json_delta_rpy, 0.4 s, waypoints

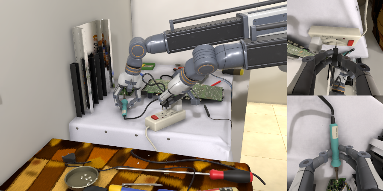R 648 -556 24, 16 -23 -96, 88 -42 24, 13, tips 0 -15 144, 12 15 146, -12 16 146. L 575 -370 95, 7 -68 -73, 99 14 -4, 7, tips 0 12 144, 12 -12 146, -12 -13 146. Camera 1073 388 489, -44 -81 -38, -87 49 -3

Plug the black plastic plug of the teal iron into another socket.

{"right": {"position": {"x": -0.2, "y": 0.1, "z": 0.2}, "grip": 0.00, "thumb": {"thumb_x": 0.0, "thumb_y": 13.0, "thumb_z": -6.0}, "index": {"index_x": 0.0, "index_y": -10.1, "index_z": -4.0}, "middle": {"middle_x": 0.0, "middle_y": -11.2, "middle_z": -4.1}}, "left": {"position": {"x": 0.1, "y": 0.0, "z": -15.6}, "rotation": {"roll": 0.3, "pitch": -0.1, "yaw": -0.5}, "grip": 0.00, "thumb": {"thumb_x": 0.0, "thumb_y": -30.8, "thumb_z": -18.9}, "index": {"index_x": 0.0, "index_y": 25.5, "index_z": -13.3}, "middle": {"middle_x": 0.0, "middle_y": 25.4, "middle_z": -13.3}}}
